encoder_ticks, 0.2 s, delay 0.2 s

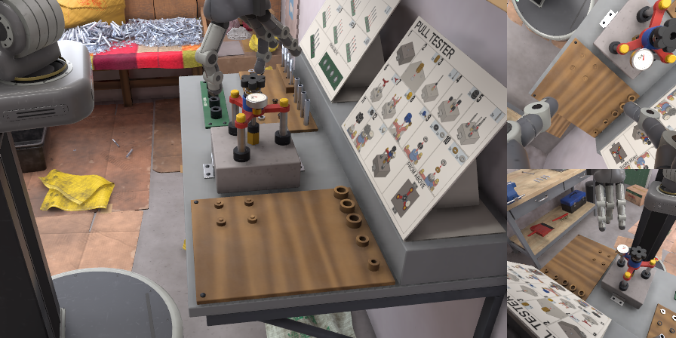R joints 40 5 9 116 -17 69 -81, 435 -215 314, 3 2 -100, 86 51 3, 89, tips 0 -57 176, 30 125 157, 0 55 178, -30 124 157. Torso joints 777. Camera 220 -1124 716, 22 81 -55, 97 -26 0
2506,2101,2152,3370,1851,2828,1123,89,0,-57,176,30,125,157,0,55,178,-30,124,157,777

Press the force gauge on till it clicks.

2507,2101,2151,3370,1851,2828,1121,90,0,-58,176,30,125,157,0,55,178,-30,125,157,777
